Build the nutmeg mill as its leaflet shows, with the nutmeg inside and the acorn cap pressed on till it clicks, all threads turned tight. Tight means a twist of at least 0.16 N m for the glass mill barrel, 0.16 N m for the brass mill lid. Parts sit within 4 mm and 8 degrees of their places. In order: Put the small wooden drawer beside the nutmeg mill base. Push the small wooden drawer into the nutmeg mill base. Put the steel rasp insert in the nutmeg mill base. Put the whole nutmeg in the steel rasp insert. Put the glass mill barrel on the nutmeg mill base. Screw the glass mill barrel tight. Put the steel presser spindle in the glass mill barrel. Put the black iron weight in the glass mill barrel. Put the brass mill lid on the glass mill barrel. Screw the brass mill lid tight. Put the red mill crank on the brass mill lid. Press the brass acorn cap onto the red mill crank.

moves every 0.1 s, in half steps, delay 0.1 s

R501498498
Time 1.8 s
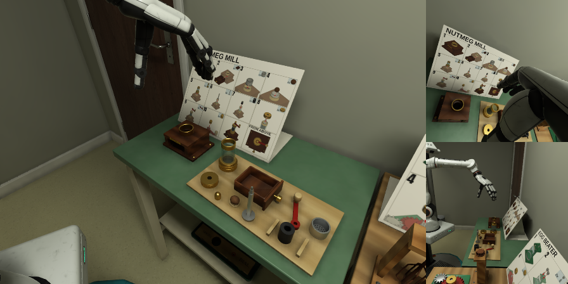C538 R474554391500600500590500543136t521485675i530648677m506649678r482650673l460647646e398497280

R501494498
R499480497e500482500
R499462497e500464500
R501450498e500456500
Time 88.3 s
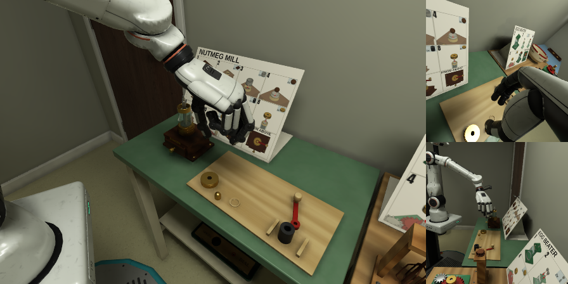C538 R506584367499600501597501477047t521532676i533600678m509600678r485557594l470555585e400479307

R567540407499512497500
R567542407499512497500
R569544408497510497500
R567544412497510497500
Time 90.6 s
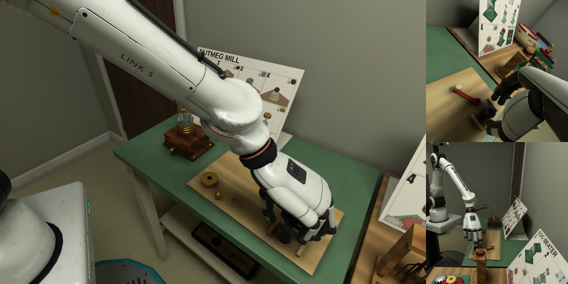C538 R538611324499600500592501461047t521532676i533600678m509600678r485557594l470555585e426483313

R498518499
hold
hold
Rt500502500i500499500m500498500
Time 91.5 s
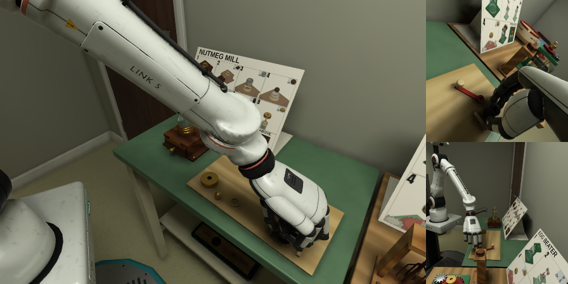C538 R538616324500600500592500461027t521542676i533592678m509590678r485557594l470555585e429484314

Rt501509498i499496499m500496498r500501498l500500498
Rt502521493i499489497m499490496r500500496l501500496
Rt503526491i498487496m499487494l501501496
Rt502519494i499490497m500491496r500500496l501501496
Rt502520494i498488497m500490496r500500496l501501496
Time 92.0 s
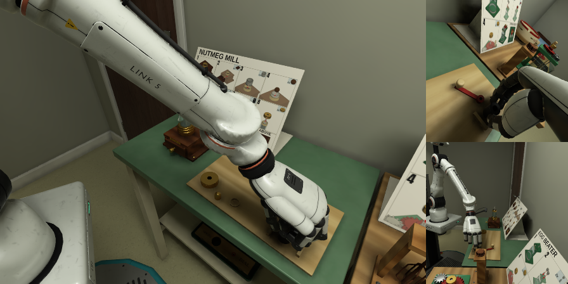C538 R538616324500600500592500461022t522546676i534590678m508587677r486557590l470556581e429484314

Rt502521494r500501496
Rt502522493i498487496m500489496r500501496l501501497
R498496499r500501496l500501497
R497478503
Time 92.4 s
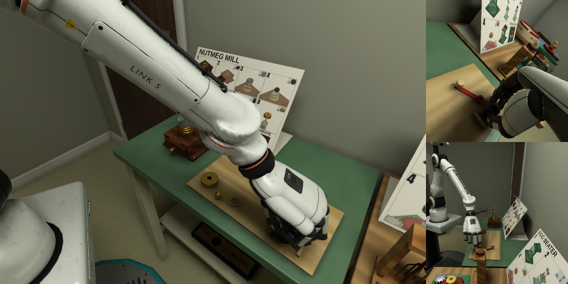C538 R538616324500600500592500461022t522545676i534590678m509587677r486557586l470557577e429484314

R492454509500498500500r500501496l500501497
R478436530500494500500t502524492i498487496
R462430551500492500500t503526491i498486496m499488495r500502498l500501498
R450432570500490500500r499502498l500501499
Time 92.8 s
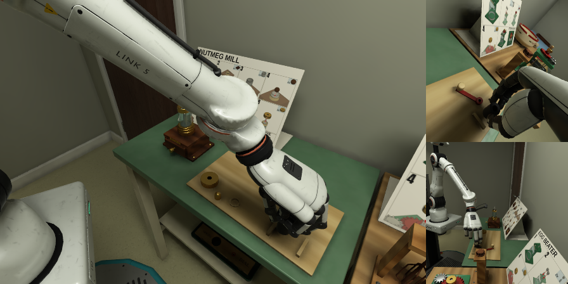C538 R536608327500600500593500463022t521545676i534590678m509587677r486558581l469558573e422482313

R440434581500488500500t503525492
R440440583501488503500t502524492r499502499
R437442588501488503500
R437446588501486503500t502523492i497487496m500489496
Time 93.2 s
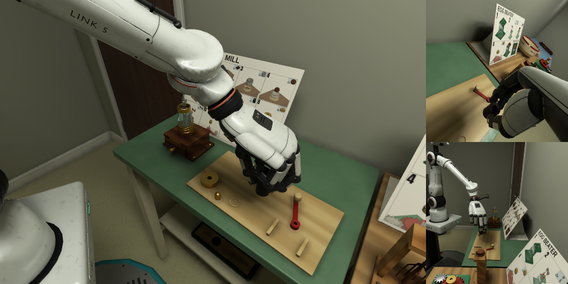C538 R525594343501600499595499470022t521545676i534590678m509587677r485560580l469559572e408480311

R435448587501486503500
R435452587503486503500t503522493m500490496
R434452591502486505500
R434454591502486505500
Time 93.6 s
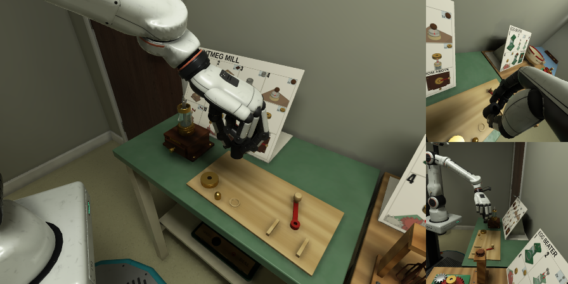C538 R511582363502600499598498479022t521545676i534590678m509587677r485561580l469559572e400479307

R436456592503486503500i498488496m499490496
R434456591501486503500
R436458592501486503500
R435462594503486503500
